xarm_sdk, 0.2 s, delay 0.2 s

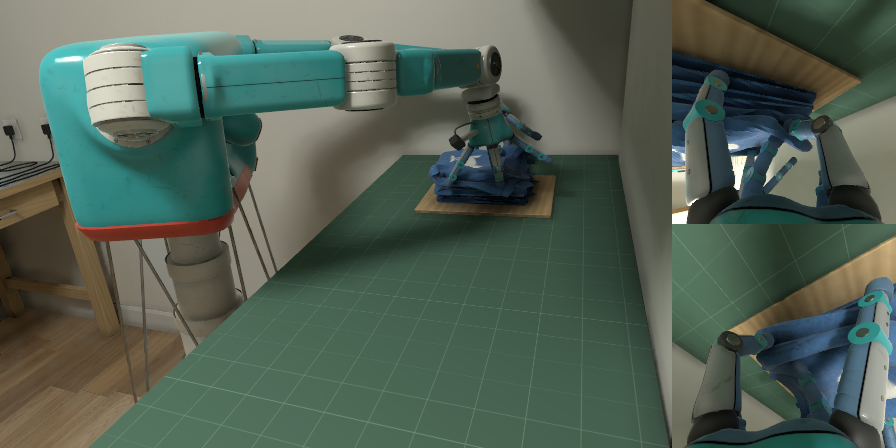R 604 14 69, 19 2 -98, 17 98 5, 30, tips 0 -24 121, 94 0 111, 0 20 120, -94 0 110. L 661 158 72, 13 -58 -80, 70 63 -35, 1, tips 0 8 119, 76 0 121, 0 -6 119, -81 0 120. Base. Camera 305 -949 393, -2 93 -37, 99 -2 -11
right.set_servo_cartesian([604.5, 14.4, 68.8, 176.9, 10.3, 169.8])
right.set_gripper_position(205)
right.move_thumb(0.0, -23.8, 121.2)
right.move_index(93.9, 0.0, 110.7)
right.move_middle(0.0, 20.1, 120.2)
right.move_ring(-94.5, 0.0, 110.2)
left.set_servo_cartesian([661.4, 158.1, 72.2, -156.6, 29.0, 143.9])
left.set_gripper_position(4)
left.move_thumb(0.0, 8.0, 119.4)
left.move_index(76.1, 0.0, 121.1)
left.move_middle(0.0, -6.0, 118.8)
left.move_ring(-80.9, 0.0, 120.0)
base.move(0.0, 0.0, 0.0)

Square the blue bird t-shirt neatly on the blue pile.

right.set_servo_cartesian([603.7, 13.0, 69.2, 176.9, 10.3, 169.8])
right.set_gripper_position(0)
right.move_thumb(0.0, 3.4, 108.1)
right.move_index(87.1, 0.0, 116.0)
right.move_middle(0.0, -13.6, 101.4)
right.move_ring(-86.9, 0.0, 115.9)
left.set_servo_cartesian([659.3, 153.1, 76.1, -156.6, 29.0, 143.9])
left.set_gripper_position(0)
left.move_thumb(0.0, -15.8, 99.4)
left.move_index(75.5, 0.0, 121.5)
left.move_middle(0.0, 25.9, 87.2)
left.move_ring(-84.8, 0.0, 116.9)
